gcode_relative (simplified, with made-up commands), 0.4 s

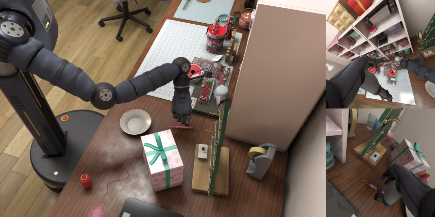R 629 -288 59, 9 -1 -100, -13 -99 0, 10, tips 18 29 107, 17 65 108, 6 43 74, -10 40 66, -22 39 59. L 504 -93 502, 0 0 -100, -100 0 0, 96, tips 15 12 123, 21 -106 124, 4 -106 125, -13 -107 122, -28 -104 102. Camera 493 -966 1010, 4 62 -79, 100 -8 -2

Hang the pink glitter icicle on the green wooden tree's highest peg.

T1 G91 G1 X1.0 Y-0.5 Z-5.2 A0.0 B0.0 C0.0 S10.2
T2 G91 G1 X0.0 Y0.1 Z0.0
